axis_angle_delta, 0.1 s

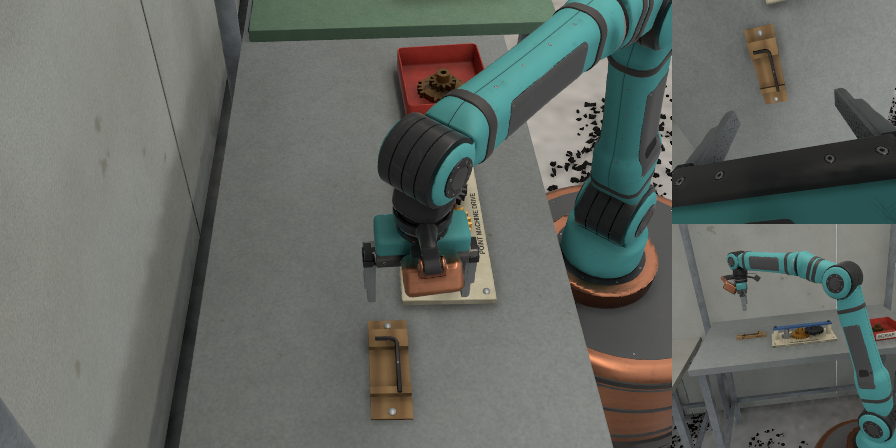R 470 590 197, -1 0 -100, -99 -17 1, 110. Camera 469 1198 971, 11 -67 -73, -99 -13 -4

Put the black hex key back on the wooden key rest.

done
